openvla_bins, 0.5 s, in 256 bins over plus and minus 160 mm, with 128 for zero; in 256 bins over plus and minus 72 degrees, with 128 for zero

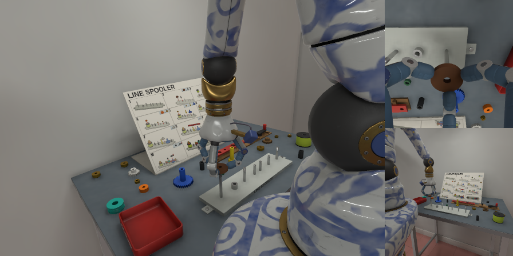R 66 105 538, 4 94 34, -98 10 -15, 35, tips 0 -28 132, 21 13 132, -20 12 132. Base. Camera 1185, -8 -94 -35

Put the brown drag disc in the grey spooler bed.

129 134 130 128 128 128 35 128 128 128 128 128 128 128 128 128 128 128 128
